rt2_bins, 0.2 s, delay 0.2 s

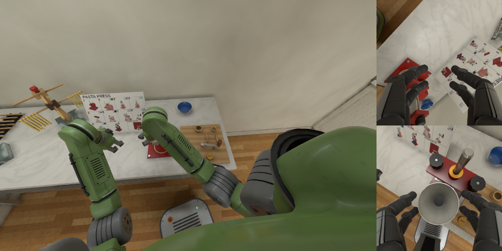R 481 25 276, 42 13 -90, 30 -95 0, 88, tips 18 -52 146, 18 52 146, -18 51 146, -18 -52 146. L 522 225 270, 45 2 -89, 75 53 39, 45, tips 19 31 147, 18 -30 147, -18 -31 147, -18 30 147. Base. Camera 102 -24 823, 56 -20 -81, -34 -94 0

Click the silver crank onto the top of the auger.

0 127 117 150 114 119 160 76 128 128 128 128 128 128 128 128 128 128 128 128 128 128 128 128 128 128 162 128 128 128 128 128 128 128 128 128 128 128 128 128 128 128
